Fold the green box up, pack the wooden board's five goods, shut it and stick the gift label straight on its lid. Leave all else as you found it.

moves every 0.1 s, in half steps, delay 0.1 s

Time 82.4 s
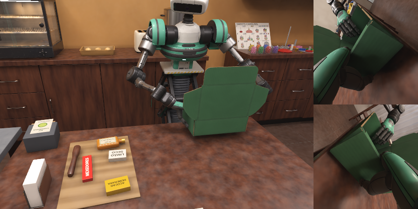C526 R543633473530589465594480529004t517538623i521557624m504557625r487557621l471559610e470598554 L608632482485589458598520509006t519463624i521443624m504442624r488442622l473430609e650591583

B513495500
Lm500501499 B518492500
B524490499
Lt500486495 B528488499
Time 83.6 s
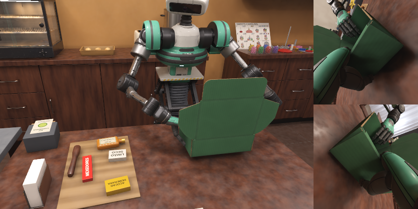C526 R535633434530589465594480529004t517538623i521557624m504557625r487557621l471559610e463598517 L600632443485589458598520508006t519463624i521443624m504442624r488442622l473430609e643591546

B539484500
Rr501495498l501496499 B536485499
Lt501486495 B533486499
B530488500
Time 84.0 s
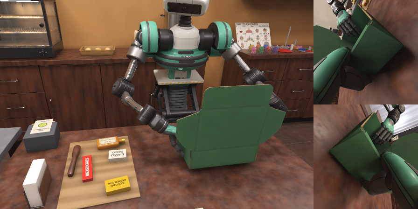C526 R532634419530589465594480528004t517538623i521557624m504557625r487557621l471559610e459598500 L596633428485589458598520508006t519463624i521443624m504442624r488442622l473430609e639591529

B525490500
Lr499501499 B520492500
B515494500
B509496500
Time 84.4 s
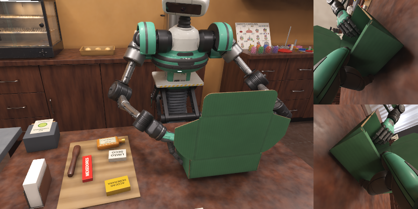C526 R529634407530589465594480528004t517538623i521557624m504557625r487557621l471559610e457598489 L594633416485589458598520508006t520463624i521443624m504442624r487442621l473430609e637591518

Lr500501500
hold
hold
hold
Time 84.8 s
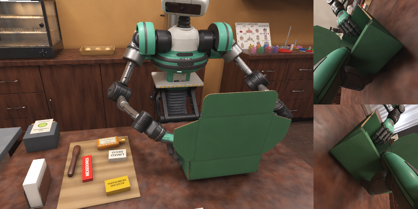C526 R528633405530589465594480528004t517538623i521557624m504557625r487557621l471559610e456598487 L593632415485589458598520508006t520463624i521443624m504442624r487442621l473430609e636591516

hold
hold
hold
L497500503
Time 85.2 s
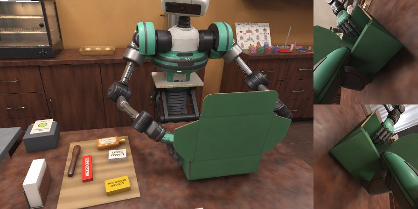C526 R528633405530589465594480528004t517538623i521557624m504557625r487557621l471559610e456598487 L593632414485589458598520508006t520463624i521443624m504442624r487442622l473430609e636591516

R501504501 L497508503
R501512501 L497516500
R501518501 L497520500
R501516501t502524489i500492497m500496499r500497499l501497499 L496518501t500489496
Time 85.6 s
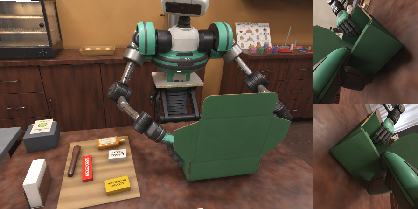C526 R528635405530589465594480528004t517538623i521557624m504557625r487557621l471559610e456599487 L593634414485589458598520508006t520463624i521443624m504442624r487442622l473430609e636591516

R501512501t501509497i500497499m500499499r500499500l500499500 L497514503t500496499i500501500m500501500
R501508501t500499500i500501500m500501500r500501500l500501500 L497510500t500501500i500499500m500499500r500499500l500499500
Rt500499500i500502500m500502500r500501500l500502500 L497508500t500501500i500498500m500498500r500498500l500498500
R500504500t500499499i500502500m500502500r500502500l500502500 Lt499501500i500497500m500497500r500497500l500497500
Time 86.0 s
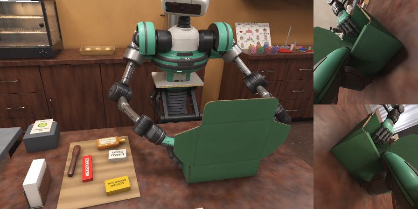C526 R529637406530589465594479528008t517535624i521558624m504558625r487558621l471560610e457599487 L593637414484589458597521508009t520465624i521442624m504442625r487441622l472429609e635592516

Rt499500499i500503500m500503500r500503500l500503500 Lt499501500i500497500m500497500r500497500l500497500
Rt499495499i500506500m500506500r500506500l500507500 Lt499506499i500494500m500494500r500493500l500494500
Rt498488500i500514500m500511500r500510500l499513499 Lt497514500i500488501m500488501r500490500l500490500
Rt498483500i500520500m500514500r501510500l499514500 Lt496515500i500487501m500487501r500490500l501492500
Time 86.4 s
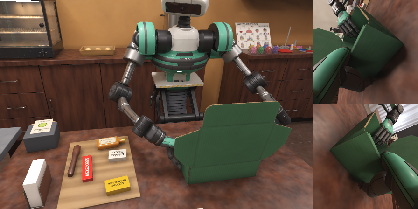C526 R529638406531589465593478528016t517532623i521563624m504563625r487563621l472565610e457599487 L593637414484589458597521508018t520469624i521437624m504436624r487436621l472424609e634592515

R499500501t499489501i500513501r500511500l501510499 Lt496510501r500491500l500495500
Ri500504501 Ll500499500
Ri500497501 Ll500502500
Ri500497500 Ll500504500
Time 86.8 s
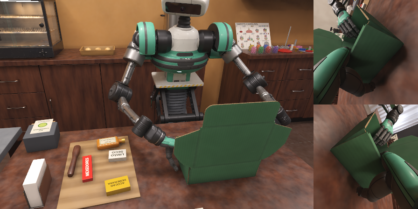C526 R529638406531589465593478528043t515518624i521578625m504575625r487574621l472577609e457600488 L593637414484589458597521508041t516482625i521426625m504425625r487426622l472417609e634592515

Ll500504500
hold
R499476499503500503500 L501480501503500497500
R499434493511502506500 L500440500510498496500
R500398489517502509500 L500406497514498498500
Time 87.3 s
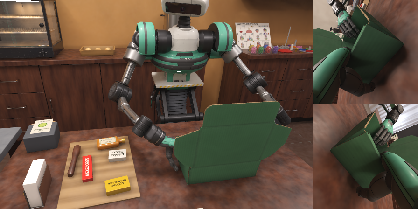C526 R529638406531589466594478528042t515518624i521575625m504575625r487575621l473578609e457599487 L593637414484589458597521508042t515482625i521425625m504425625r487425622l472422609e635592515

R500390489518504510500 L499396499517498498500
R487402495518512510500t500495500i500505500m500505500r500506500l500504500 L504402502518492499500
R465422503520526509500 L515408508518484502500
R436450511518544508500t500495500i500505500m500505500l500504500 L529424516517474506500
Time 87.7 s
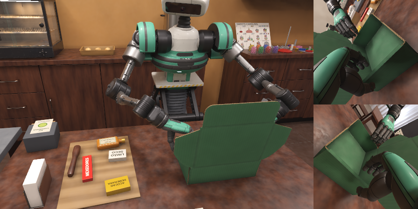C526 R527616404523594476596482521044t515518624i521576625m504576625r487576621l473578609e456592479 L593617415487594468597518513042t515482625i521425625m504425625r487425622l472422609e638585511

R415480514515558508500t500491500i500508500m500508500r500508500l500509500 L542446527514462509500
R401500505514568506500t500495500i500504500m500504500r500504500l500504500 L551466531511454512500e548484559
R400506487514570506500t500492500i500508500m500508500r500508500l501505500 L556470533511452514500
R402508466514570503500t500493500i500507500m500507500r500506500l501503500 L556470533511452514500
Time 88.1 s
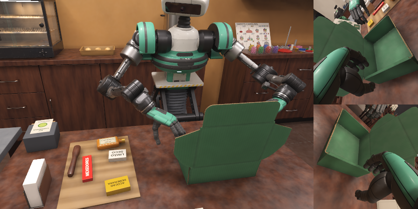C526 R511611406509598481598487482061t515509624i521585625m504585625r487585621l472588609e444590486 L601605420488596475590521538042t515482625i521425625m504425625r487425622l472422609e646581518

R403512449516570502500i500506500 L556472533511452514500
R403520438517572501500l499504499 L556472530510452513500
R406532432516572499500l499503499 L557470531511452512500
R410544428514570498500 L543476525510462510500
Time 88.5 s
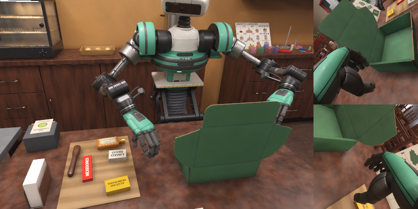C526 R490613397500599490577493436074t515503624i521591625m504591625r487591621l473590609e438589489 L613598426487596477569526568042t515482625i521425625m504425625r487425622l472422609e654575532

R413552425513568496500 L521488513
R434546441510554496500
R466526469506528500500 L501500499500500500500
R492508491501508501500
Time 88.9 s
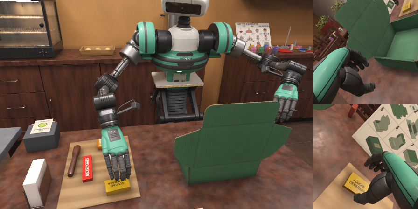C526 R473622383501600500540499408074t515502624i521591625m504591625r487591621l472593608e442588485 L618595430486597479555525579042t515482625i521425625m504425625r487425622l472422609e657571538

hold
hold
hold
L499500499
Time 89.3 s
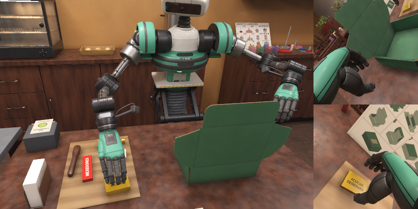C526 R472623382500600500536500407074t515502624i521591625m504591625r487591621l472593608e443588485 L618595430486597479555526579042t515482625i521425625m504425625r487425622l472422609e658571538

R503500500
hold
L499498501
R500498500
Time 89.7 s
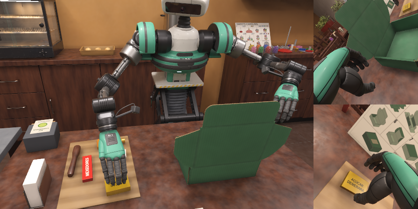C526 R472624382500600500537500407074t515502624i521591625m504591625r487591621l472593608e443588485 L618595430486597479555526579042t515482625i521425625m504425625r487425622l472422609e657571538

hold
R499504499
R496534498500504500500 L500500500
R492564497500508500500
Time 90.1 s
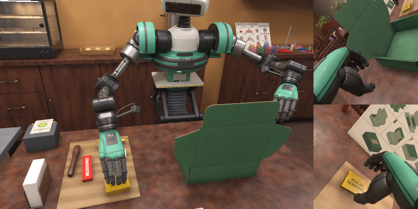C526 R472623382500600500537500407074t515502624i521591625m504591625r487591621l472593608e443588484 L618595430486597479555526579042t515482625i521425625m504425625r487425622l472422609e657571538

R493574498
R496560498t500504500i500497500m500497500r500497500l500497501
R500536500t500509500i500492500m500491500r500491500l500492501
Rt500513500i500488500m500488500r500487500l500489501
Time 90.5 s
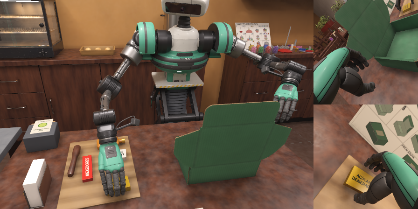C526 R471636381500600500533500406073t515503624i521591625m504591625r487591621l472593608e445591486 L618595430486597479555526579042t515482625i521425625m504425625r487425622l472422609e657571538

R500502500t500512500i500488500m500488500r500488500l500489500
Rt500503500i500499500m501500500r500496500l500496500
Rt500508499i500497499m500499500r500497500l500496500
Rt501515498i500494499m500498500l500498500
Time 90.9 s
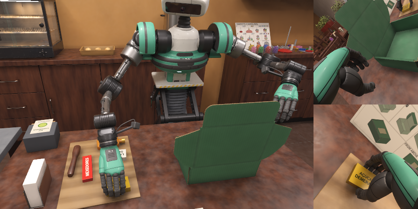C526 R471638381500600500533500406051t515514624i521579626m504579625r487578621l473580609e446592486 L618595430486597479555526579042t515482625i521425625m504425625r487425622l472422609e657571538

Rt501517497i500492499
Rt501517497i500490499m500495499r501497500
R499498501m500494499l500497500
Rt500516498i499489499
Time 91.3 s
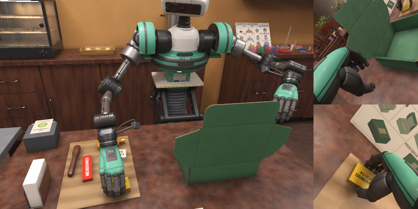C526 R471638381500600500533500406048t516517624i521579625m504579625r487579622l473578609e446592486 L618595430486597479555526579042t515482625i521425625m504425625r487425622l472422609e657571538

hold
hold
hold
R501472501t500515497i500491499m501496499
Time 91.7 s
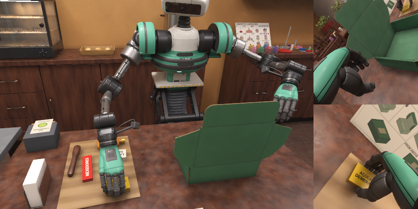C526 R471638382500600500533500406047t516516624i521579625m504578625r488578622l473575609e445592486 L618595430486597479555526579042t515482625i521425625m504425625r487425622l472422609e657571538

R501444501i500492499
R500428500t499514498
R499436501
R500458500
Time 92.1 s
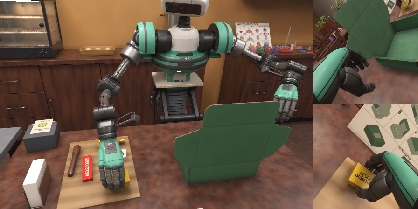C526 R471630382500600500533500406048t516516624i521579625m504578625r488578622l473575609e444590485 L618595430486597479555526579042t515482625i521425625m504425625r487425622l472422609e657571538

R500482500
hold
hold
R535476528500480500500
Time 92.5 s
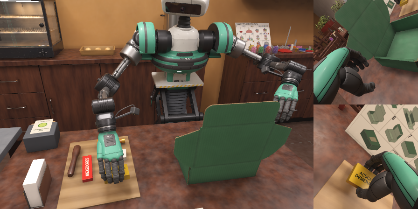C526 R471624382500600500533500406048t515516624i521578625m504578625r488578622l473575609e443589485 L618595430486597479555526579042t515482625i521425625m504425625r487425622l472422609e657571538

R568452554500458500500
R587442569500446500500
R591448571500444500500
R596462569500442500500
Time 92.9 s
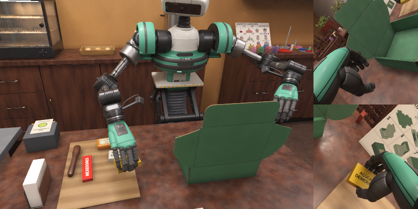C526 R482617390500600500554500416048t515516624i521578625m504578625r488578622l473575609e441588487 L618595430486597479555526579042t515482625i521425625m504425625r487425622l472422609e657571538

R601474567501440499500
R607484561501440499500
R613490556501438499500
R616496547501438499500
